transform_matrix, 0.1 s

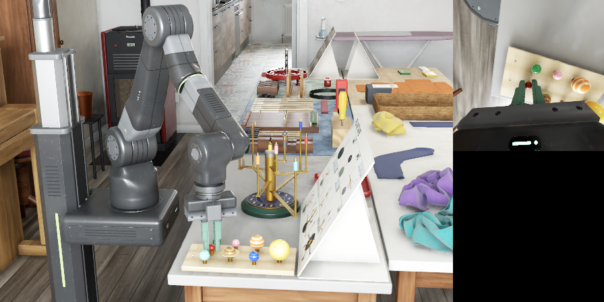R 356 -426 819, 0 0 -100, 94 34 0, 14. Camera 566 -1750 1435, -12 95 -28, 99 12 -2
matrix: -0.342 0.940 -0.003 0.356 0.940 0.342 0.000 -0.426 0.001 -0.002 -1.000 0.819; gripper: 0.014

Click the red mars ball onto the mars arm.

matrix: -0.342 0.940 -0.002 0.356 0.940 0.342 -0.001 -0.426 0.000 -0.002 -1.000 0.840; gripper: 0.000
